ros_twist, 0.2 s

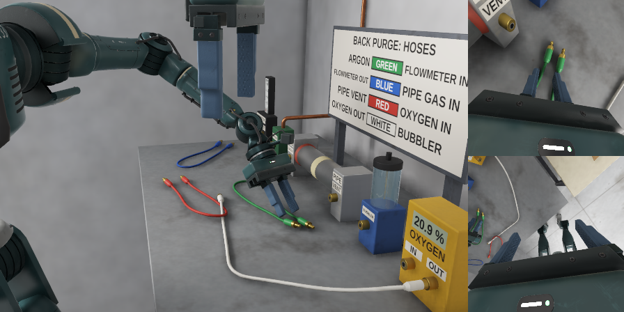R 482 -2 1201, 0 0 -100, 0 -100 0, 110. L 471 439 871, 53 -38 -76, -59 -81 -1, 28. Base. Camera 630 -464 1288, -28 91 -31, 95 30 0

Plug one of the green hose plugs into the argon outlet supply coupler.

right_twist: {linear: {x: 0.000, y: 0.000, z: 0.000}, angular: {x: 0.00, y: 0.00, z: 0.00}}
right_gripper: {position: 0.110}
left_twist: {linear: {x: 0.004, y: -0.003, z: 0.070}, angular: {x: 0.02, y: 0.08, z: 0.00}}
left_gripper: {position: 0.029}
cmd_vel: {linear: {x: 0.000, y: 0.000}, angular: {z: 0.00}}
